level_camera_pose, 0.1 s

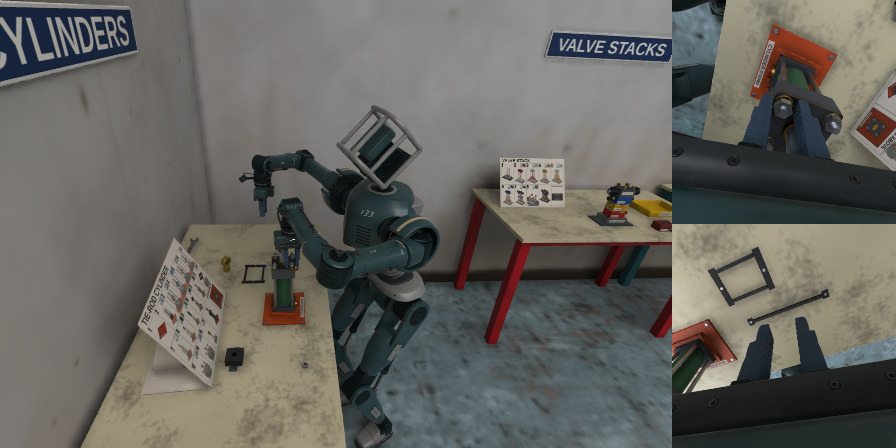R -262 718 1378, -1 100 0, 5 0 100, 25. L -112 739 1052, 0 100 -1, -97 0 -26, 24. Base. Camera 967, 2 48 88, 100 -5 0
R435679595499600500505500600025 L472685513500600499403500474024 B500500500

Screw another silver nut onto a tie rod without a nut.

R435680595 L472685513501600500427500431024
